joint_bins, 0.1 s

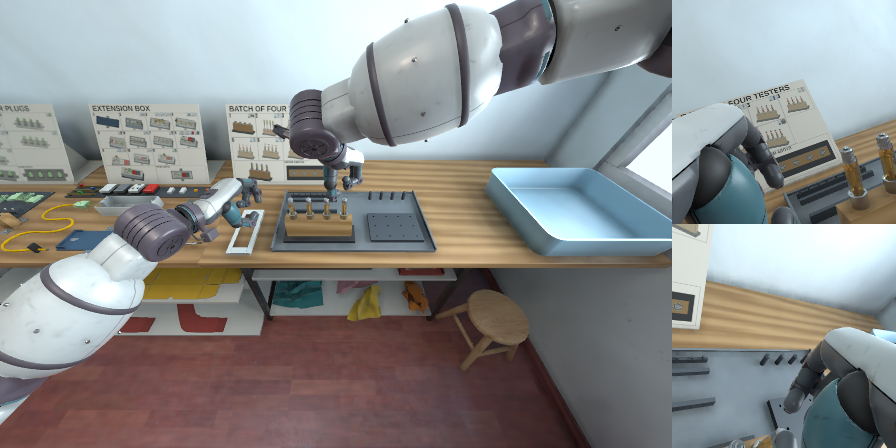R joints 144 22 -117 110 74 -87 128, 720 -19 174, 2 1 -100, 76 -65 1, 9, tips 24 37 133, 26 79 135, 9 54 92. L joints 41 51 -14 128 33 -45 43, 703 217 134, 45 -39 -80, -85 7 -51, 10, tips 24 -36 133, 26 -80 135, 9 -54 93. Torso joints 393. Base. Head 0 45. Camera 231 0 546, 71 0 -71, 0 -100 0

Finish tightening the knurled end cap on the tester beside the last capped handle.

129 132 127 132 119 141 108 19 128 128 128 128 128 128 128 128 128 128 128 128 128 128 128 128 23 128 128 128 128 128 128 128 128 128 128 128 128 128 128 128
